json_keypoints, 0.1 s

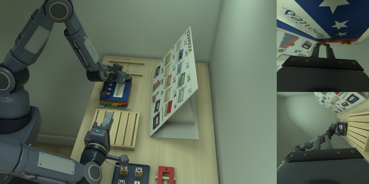R 493 112 216, -8 100 0, 0 0 -100, 15. L 403 532 57, 26 78 -57, -95 32 0, 22. Base. Camera 784 -551 966, -21 72 -66, 95 30 2
{"right": {"points": [502.1, -7.3, 216.4, 492.6, 112.4, 233.6, 492.7, 112.3, 198.5]}, "left": {"points": [371.9, 438.4, 125.5, 382.6, 538.7, 57.1, 422.9, 525.3, 56.9]}, "base": [0.0, 0.0, 0.000]}

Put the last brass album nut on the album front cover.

{"right": {"points": [502.2, -7.0, 216.3, 492.8, 112.7, 233.4, 492.8, 112.5, 198.3]}, "left": {"points": [371.8, 438.2, 123.9, 377.7, 540.0, 55.5, 427.5, 523.4, 55.2]}}
